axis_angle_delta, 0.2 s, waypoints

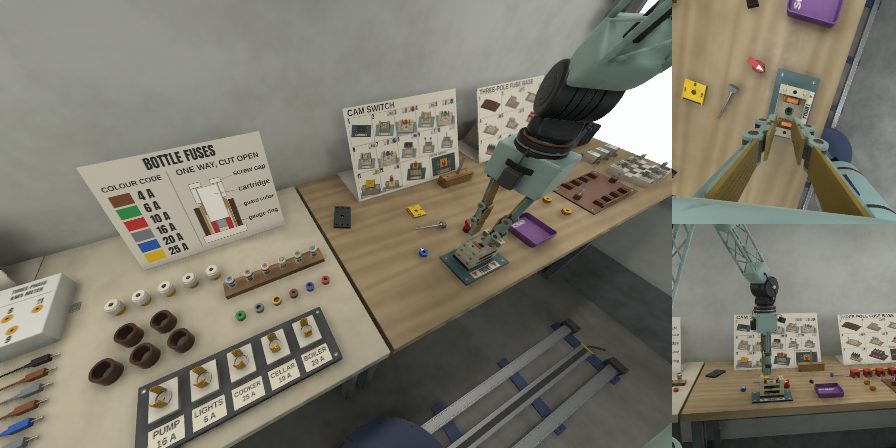R 590 24 126, -1 0 -100, -61 -79 0, 28. Base. Camera 55 238 602, 65 24 -72, 35 -94 0

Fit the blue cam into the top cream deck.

position: 0.6 1.9 0.6; rotation: 0.03 0.09 1.00 17.0; gripper: 4.5
base: 0.0 0.0 0.0
